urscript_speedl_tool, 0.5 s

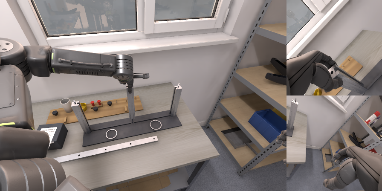R 390 368 185, -1 100 2, 45 -1 89, 46, tips 12 10 105, 20 69 106, 5 69 106, -8 34 56, -18 33 50. L -62 404 504, 1 100 4, 10 4 -99, 23, tips 13 -20 104, 20 -56 106, 5 -56 105, -9 -36 47, -18 -35 43. Base. Head 32 41. Camera 668, 0 66 75, 100 0 0

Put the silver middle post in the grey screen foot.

speedl(in_tool([0.000, 0.000, 0.000, 0.00, 0.00, 0.00]), a=5) # right
rq_move(108) # right
set_thumb([0.000, 0.000, 0.000]) # right
set_index([0.000, 0.000, 0.000]) # right
set_middle([0.000, 0.000, 0.000]) # right
set_ring([0.000, 0.000, 0.000]) # right
set_little([0.000, 0.000, 0.000]) # right
speedl(in_tool([-0.001, 0.003, 0.077, 0.00, -0.01, -0.10]), a=5) # left
rq_move(231) # left
set_thumb([0.000, 0.000, 0.000]) # left
set_index([0.000, 0.000, 0.000]) # left
set_middle([0.000, 0.000, 0.000]) # left
set_ring([0.000, 0.000, 0.000]) # left
set_little([0.000, 0.000, 0.000]) # left
set_base([0.000, 0.000, 0.000])
set_head([0.00, 0.00])
